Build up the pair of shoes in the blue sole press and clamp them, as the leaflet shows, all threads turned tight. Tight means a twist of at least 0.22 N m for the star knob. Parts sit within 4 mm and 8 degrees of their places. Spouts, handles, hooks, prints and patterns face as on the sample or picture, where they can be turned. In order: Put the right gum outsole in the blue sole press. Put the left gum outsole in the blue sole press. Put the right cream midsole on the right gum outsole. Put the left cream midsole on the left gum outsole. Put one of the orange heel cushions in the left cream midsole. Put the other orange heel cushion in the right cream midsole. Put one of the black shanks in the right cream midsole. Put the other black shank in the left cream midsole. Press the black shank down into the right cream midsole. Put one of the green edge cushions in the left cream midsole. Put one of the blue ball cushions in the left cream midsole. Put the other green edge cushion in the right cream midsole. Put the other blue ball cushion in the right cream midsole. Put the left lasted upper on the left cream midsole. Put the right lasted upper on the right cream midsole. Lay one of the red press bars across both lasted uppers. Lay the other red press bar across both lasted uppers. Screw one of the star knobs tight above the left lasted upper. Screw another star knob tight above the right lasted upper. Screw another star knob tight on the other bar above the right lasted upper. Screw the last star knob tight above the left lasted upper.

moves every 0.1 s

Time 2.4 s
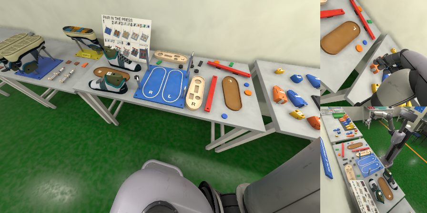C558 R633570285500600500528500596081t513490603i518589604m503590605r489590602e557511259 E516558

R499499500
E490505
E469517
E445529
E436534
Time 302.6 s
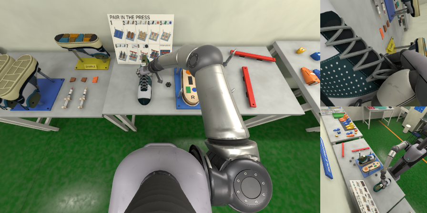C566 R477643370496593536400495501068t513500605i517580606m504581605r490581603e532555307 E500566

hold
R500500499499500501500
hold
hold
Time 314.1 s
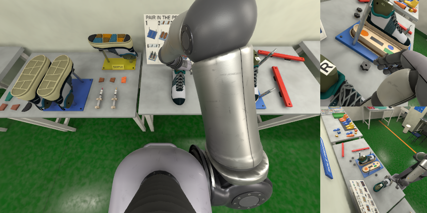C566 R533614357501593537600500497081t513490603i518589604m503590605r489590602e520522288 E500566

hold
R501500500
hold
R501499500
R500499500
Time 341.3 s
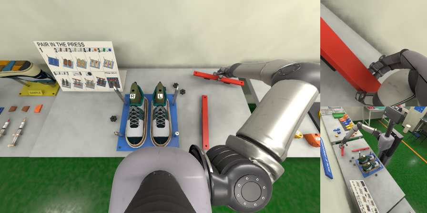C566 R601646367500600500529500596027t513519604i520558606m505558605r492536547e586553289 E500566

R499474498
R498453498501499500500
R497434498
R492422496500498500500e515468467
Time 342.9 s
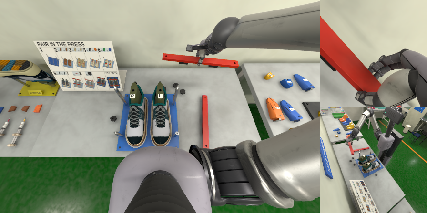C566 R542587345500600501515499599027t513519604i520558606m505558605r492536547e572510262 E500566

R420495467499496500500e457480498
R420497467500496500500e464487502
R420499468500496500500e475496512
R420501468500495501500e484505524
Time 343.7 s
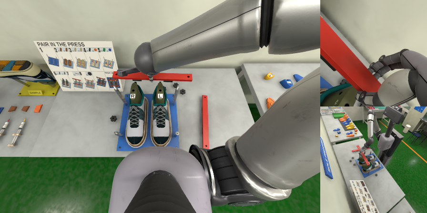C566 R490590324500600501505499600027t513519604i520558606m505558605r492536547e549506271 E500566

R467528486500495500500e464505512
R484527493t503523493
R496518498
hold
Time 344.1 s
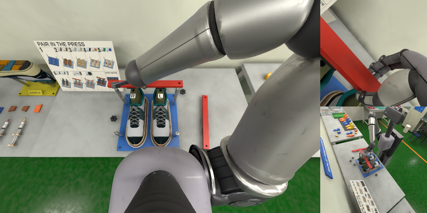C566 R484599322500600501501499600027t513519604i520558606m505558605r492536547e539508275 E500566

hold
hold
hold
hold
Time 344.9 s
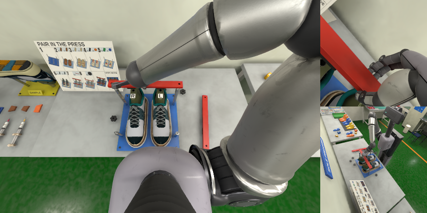C566 R485599322500600501501499600027t513519604i520558606m505558605r492536547e539508275 E500566

hold
R500500501
R500502503499499500500
R500505503
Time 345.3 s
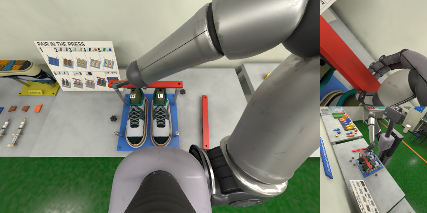C566 R485599323500600500500500600027t513519604i520558606m505558605r492536547e539508275 E500566

R500508502
R500509501
R499508500
hold
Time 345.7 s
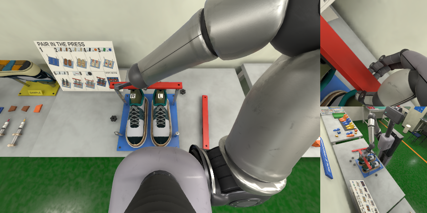C566 R485603323500600500500500600027t513519604i520558606m505558605r492536547e538509277 E500566

hold
hold
hold
R500502499
R501507499500499500500
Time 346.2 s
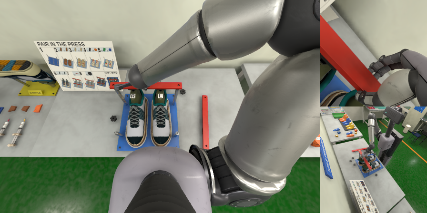C566 R485603323500600500500500600027t513519604i520558606m505558605r492536547e537509277 E500566

R501510499
R500511499
R500509499
R500507499
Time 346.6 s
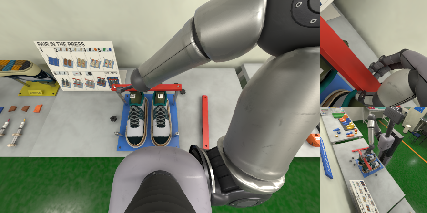C566 R485607323500600500499500600027t513519604i520558606m505558605r492536547e535510279 E500566

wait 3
Rt501517496i498490498m500493498
Rt500506499i499497499m500497499
Rt500499500i500501500m500501500
Rt500498500i501502500m500502500
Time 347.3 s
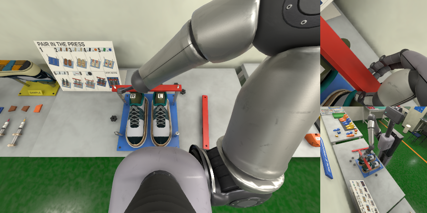C566 R485608323500600500499500600030t513517605i520560606m505560605r492536547e535511279 E500566

Rt500497500i500503500m500503500
Rt500496500i500504500m500504500
Rt500490500i500512500m500511500r500499504
R499498500t500484500i500518500m500518500r500498505
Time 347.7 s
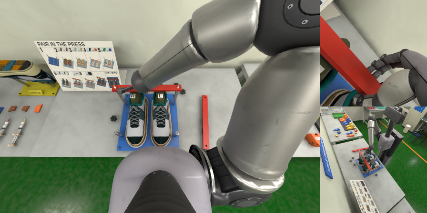C566 R485608323500600500499500600045t513510605i520568606m505567605r492535549e535511279 E500566

R499490500m500514500r500498506
R500478499500499500500i500508499r500499504
R503464498500493500500r500500503e530491487
R508454496500485500500m500501500r500500502e547491484
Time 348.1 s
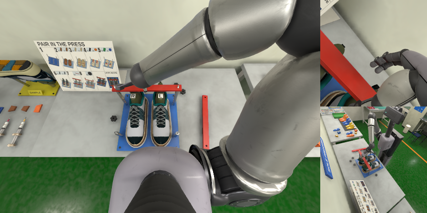C566 R486598323500600500492500600067t513499605i520579605m505579605r492534554e543508275 E500566

R517452494500476500500e563496483
R524456492500470500500e573504483
R530465490500467500500e579516485
R533472489500465500500e579528487
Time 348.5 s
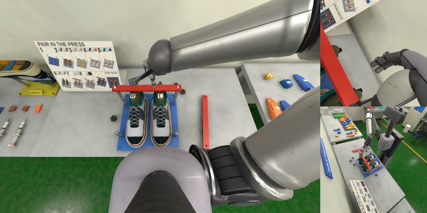C566 R493586320500600500462500592068t513499605i520580605m505579605r492534555e562509271 E500566

R536478488500465499500e577538488
R539482488500465499500
R542486487500465499500
R544490486500464500500
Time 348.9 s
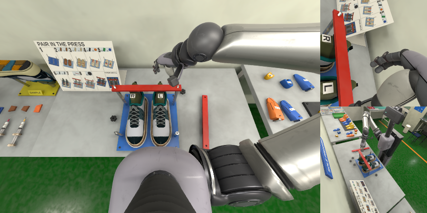C566 R509579315500600500425500566068t513499605i520580605m505579605r492534555e592528264 E500566

R548494484500464500500
R552498483500464500500
R559504481501466500500
R565511479500468499500
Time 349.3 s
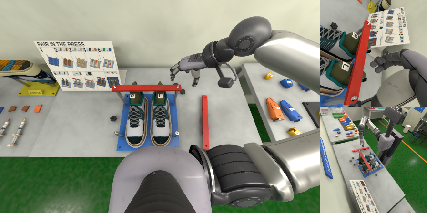C566 R525579310499600500406499535068t513499605i520580605m505579605r492534555e603543258 E500566

R570520478500475499500
R570528478500483499500
R567538479
R562547480
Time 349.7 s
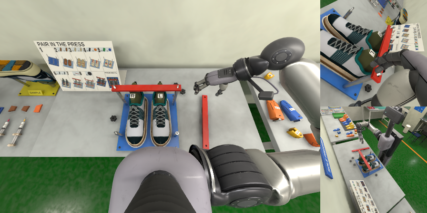C566 R549589302498600501401498516068t513499605i520580605m505579605r492534555e609567244 E500566

R555557482e494562454
R548564485
R538571488
R529574491
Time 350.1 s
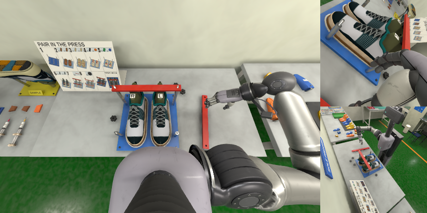C566 R565612297499600501401499516068t513499605i520580605m505579605r492534555e607586229 E500566

R518572494
R511565497e493512485
R504544498
R501522499
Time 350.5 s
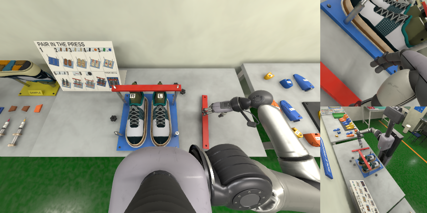C566 R569632296499600500401499516068t513499605i520580605m505579605r492534555e604591222 E500566

hold
hold
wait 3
R499499502
hold
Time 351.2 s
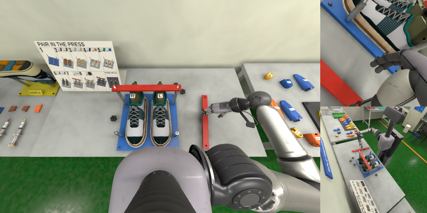C566 R569632296500600500401500516068t513499605i520580605m505579605r492534555e604591222 E500566

hold
hold
hold
R498515500t499505500i500494500m500495500
R498531500499499500500
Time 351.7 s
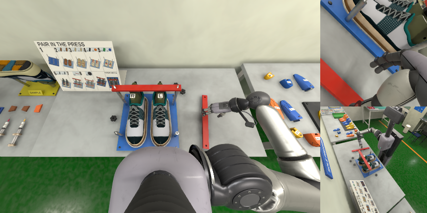C566 R569636296500600500401500516060t513502605i520575605m505575605r492534555e604591223 E500566

R498542500t500505500i500494500m500495500e500502503
R499542500t500504500i500494500m500495500
R499535500t500504500i500495500m500495500
R499528500t500504500i500495500m500495500
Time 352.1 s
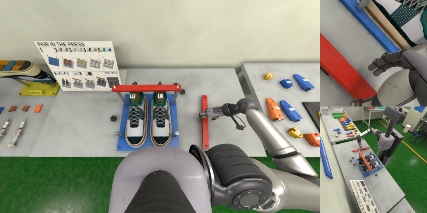C566 R569648296500600499401500516051t513506605i520570605m505570605r492534555e604592224 E500566

R499520500t500504500i500495500m500495500
R499515501t500504500i500495500m500495500
R499509501t500504500i500495500m500495500
Rt500504500i500495500m500495500
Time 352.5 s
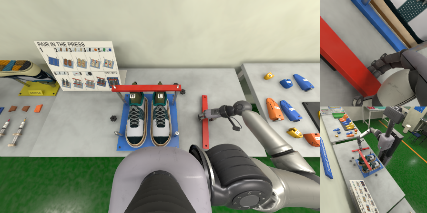C566 R569654296500600499401500516041t513511605i520564605m505564605r492534555e604591225 E500566

Rt500504500i500495500m500495500
Rt500504500i500495500m500495500
Rt500505500i500495500m500494500
Rt500505500i499500500m500494500
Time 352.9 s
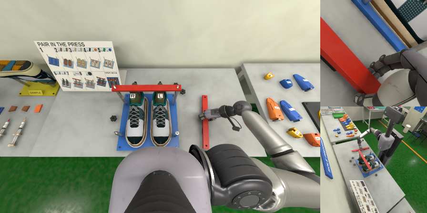C566 R569654296500600500401500516030t513515605i520559605m505559606r492534555e604591225 E500566

Rt500505500i500501500m500500499
Ri500497500m500498499
Rt501512497i500492498m500493497r500500499
Rt502519495i499489497m500488496r500500497
Rt502521494i498489497m499488496
R499498500t502522494i498489497m499488496
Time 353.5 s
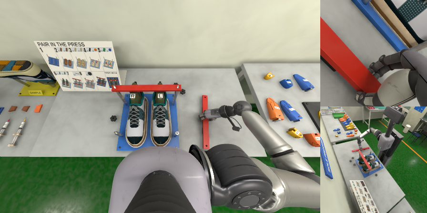C566 R569654296500600499401500516027t513518604i520557605m505557605r492534552e604592225 E500566

R499491500r500500498
R499483500r500500498e498503495
R499470500500499500500r500500498
R497459500500497500500
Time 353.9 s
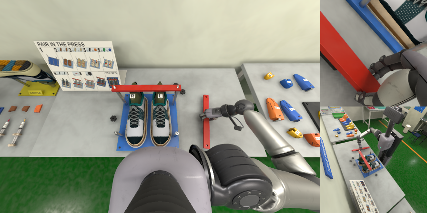C566 R568649296500600500401500515027t513518605i519557605m505557605r492534550e604592224 E500566

R494443499500494500500r500500498
R490432498500491500500e504492505
R484425496500488500500e506489511
R478425494500485500500t501523493r500501499e508486518
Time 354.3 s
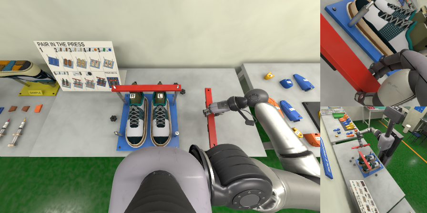C566 R566628295500600500400500507027t513518605i519557605m505557605r492534549e605589225 E500566

R471427492500481500500
R464431490500478500500
R456436488500475500500r500501499
R450442486500473500500
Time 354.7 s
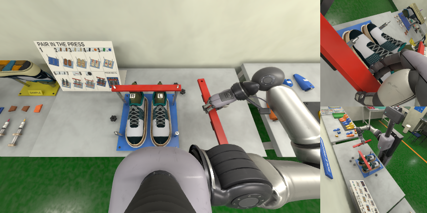C566 R555605292500600500402500482026t513518604i519557605m505557605r492535548e609579236 E500566

R444451484500470500500
R440459483500469500500
R437469483499468500500
R436477483499468501500
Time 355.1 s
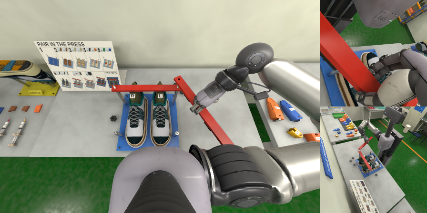C566 R536590287501600500414501448026t513518604i519557605m505557606r492536547e607554252 E500566

R439486484499470501500
R446493486500473501500
R464498491500482501500
R481499495t500522493r499501500
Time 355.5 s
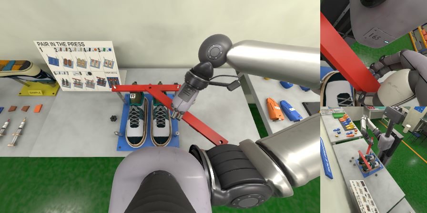C566 R518586282501600500435501424026t513518604i519557605m505557606r492536547e595535268 E500566

hold
R499499500
R499499500500500501500
hold
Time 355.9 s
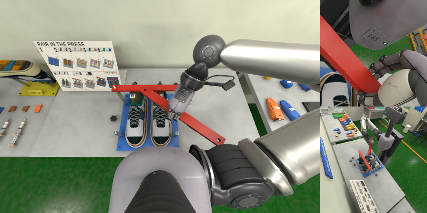C566 R516586282500600500437500422027t512518604i519557605m505557606r491536547e594535269 E500566

hold
hold
hold
hold
R499499499
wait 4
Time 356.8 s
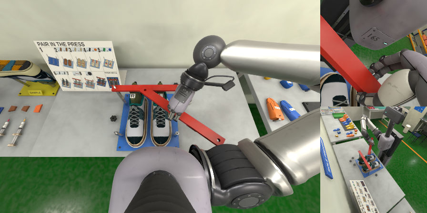C566 R516587282500600499437499422027t512518604i519557605m505557606r491536547e594535269 E500566

Re497490495
Re492479490
Re487470485
Rt502522494e483467483
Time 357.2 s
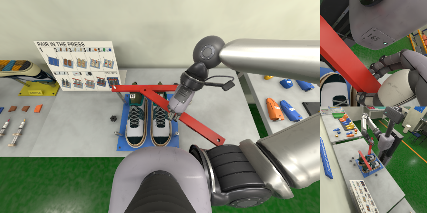C566 R516587281500600499437499422027t512518604i519557605m505557606r491537547e592530267 E500566

R499499499e480466482
Re476465481
Re477470483
R499498500
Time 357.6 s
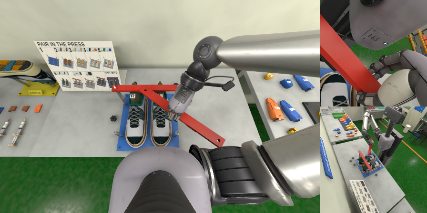C566 R516587281500600499437499422027t512518604i519557605m505557606r491537547e584518261 E500566

hold
hold
hold
hold
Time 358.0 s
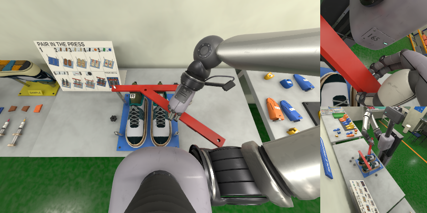C566 R516587281500600499437499422027t512518604i519557605m505557606r491537547e583516260 E500566

R496500499500498500500
R486505496501491500500e491501518
R473512493501483499500e478499534
R457522489501475499500e457497550
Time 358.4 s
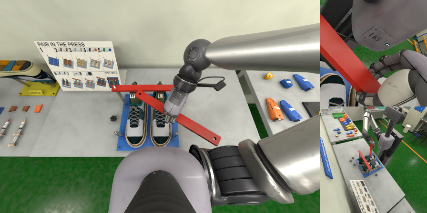C566 R511590280500600500447500415027t512518604i519557605m505557606r491537547e580517265 E500566

R446532486500470500500e437498557
R441542484500469500500
R443548484500470501500
R452554486500473501500
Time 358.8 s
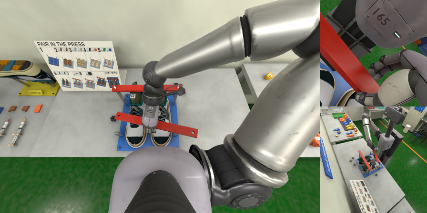C566 R493604276501600500480501402027t512518604i519557605m505557606r491537547e557517284 E500566

R462557488500477501500
R476552492500484501500
R487543495500491501500
R495526498
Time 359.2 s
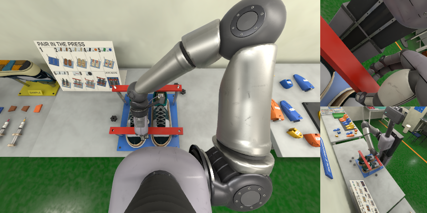C566 R485622273500600500498500400027t512518604i519557605m505557606r491537547e537527296 E500566

hold
hold
hold
hold
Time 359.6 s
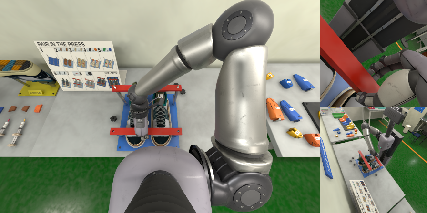C566 R484623273500600500499500400027t512518604i519557605m505557606r491537547e535529297 E500566

hold
R500497500
R500495500
R500493499
R500492499
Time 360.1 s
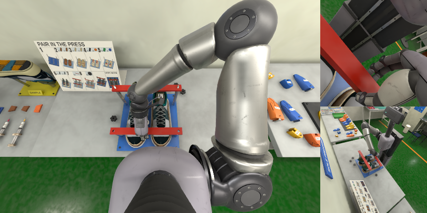C566 R485622273500600500498500400027t512518604i519557605m505557606r491537547e536529297 E500566

hold
hold
hold
hold
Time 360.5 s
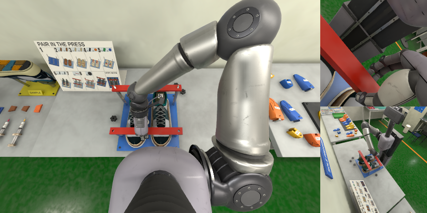C566 R485621273500600500498500400027t512518604i519557605m505557606r491537547e536528296 E500566

R500499499500499501500
hold
R501501499500499503500
R501503499499499504500
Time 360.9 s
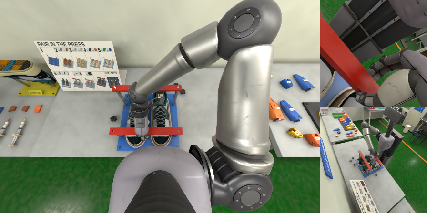C566 R485622273498600500499500400027t512518604i519557605m505557606r491537547e537528297 E500566

R501507499
R501510499
R500510499500500501500t503522494m500488495
R500508499
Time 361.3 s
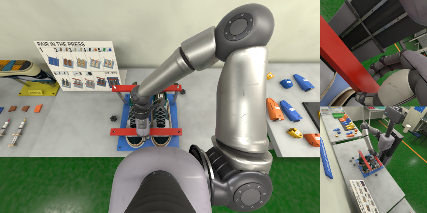C566 R485625273495600499500499400027t512518604i519557605m505557606r491537547e537531298 E500566

R499504499
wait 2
R500499500
hold
R500500500
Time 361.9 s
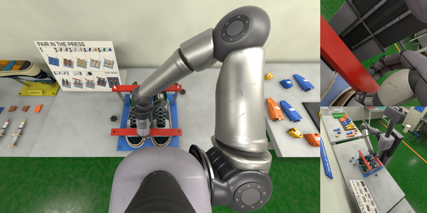C566 R485626273495600499500499400027t513518604i519557605m505557605r491537547e537532299 E500566

R500503499
R500507499500499500500
R500510499
R500511500
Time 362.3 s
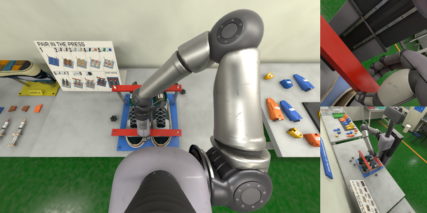C566 R485629273495600499501499400027t513518604i519557605m505557605r491537547e536533300 E500566

R500509500
R500507499
hold
hold
